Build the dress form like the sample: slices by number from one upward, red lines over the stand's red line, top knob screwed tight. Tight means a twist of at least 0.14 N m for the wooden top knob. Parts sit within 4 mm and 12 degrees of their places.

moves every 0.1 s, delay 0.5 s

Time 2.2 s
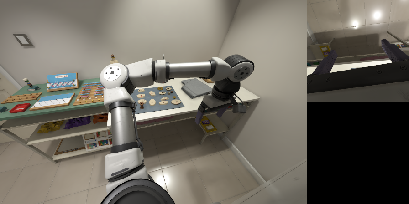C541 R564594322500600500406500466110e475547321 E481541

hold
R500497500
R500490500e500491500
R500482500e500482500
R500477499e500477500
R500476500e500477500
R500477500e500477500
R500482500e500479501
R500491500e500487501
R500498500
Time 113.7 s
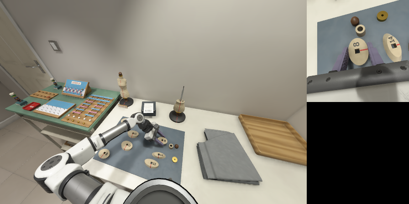C541 R518659333568571480472500404045e423605275 E509540

R517459528
R516459527500499500500
R516458526
R516457525
R516457525
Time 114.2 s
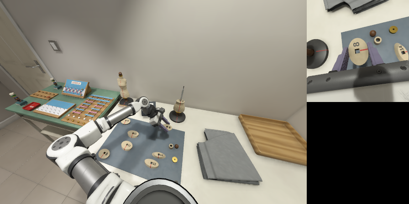C541 R526639346568571480472500404045e428596288 E509540

R516458525
R516457525e523475520
R516457525e525474519
R516457526
R516460526500499500500
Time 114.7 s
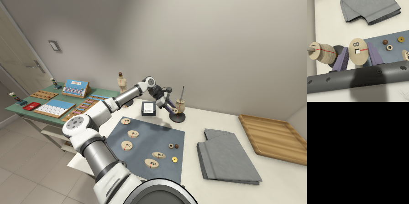C541 R535616361568571480472500404045e437585302 E509540

R516464527
R516474526
R515489524
R513504521
R510515518
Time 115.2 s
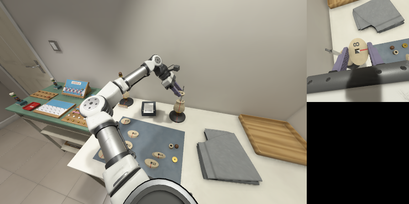C541 R543592375568571480472500404045e451572314 E509540

R508516514500499500500
R506507510
R504500506
hold
hold
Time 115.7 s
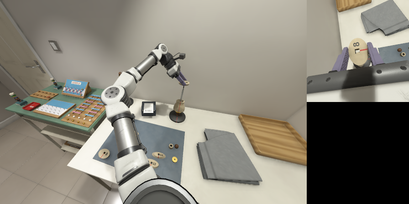C541 R551585388568571480473499404045e468566323 E509540

hold
R499505500
R499511500
R499516501
R500519501
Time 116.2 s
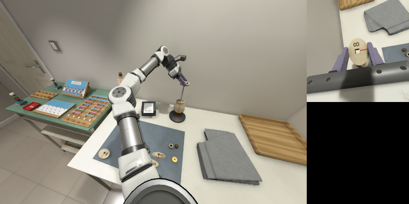C541 R553588392568571481474499404045e473568325 E509540

R500519500
R500520500
R500527500
R500535500e494515499
R500540500e494517498
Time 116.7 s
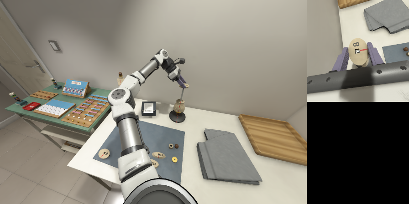C541 R553593392568571481474499404045e472570325 E509540

R500541500e495519498
R500534500
R500523500
R499516500
R500510500
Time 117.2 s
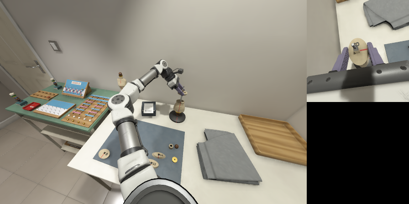C541 R553608392568571481474499404045e469578325 E509540

hold
hold
R500501500500500500522
hold
hold
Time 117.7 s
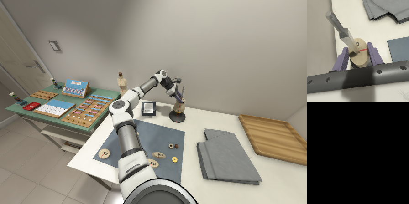C541 R553623392568571481474499404045e468585325 E509540

hold
hold
hold
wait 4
R499499500
R496495501
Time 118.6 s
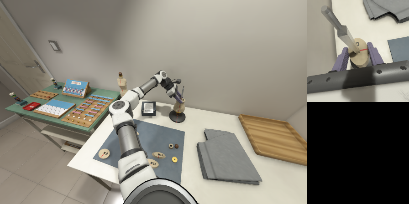C541 R553623392568571481474500404053e468586325 E509540

R492489503
R485481504
R479478504
R472484497
R467493488500501500500
R461503480
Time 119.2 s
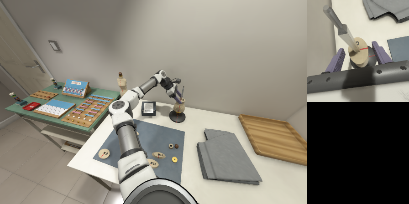C541 R552622392568571481474500404067e468586325 E509540

R457510475500502500500
R455515472
R456516471e463507470
R457516470499502500500
R457516471
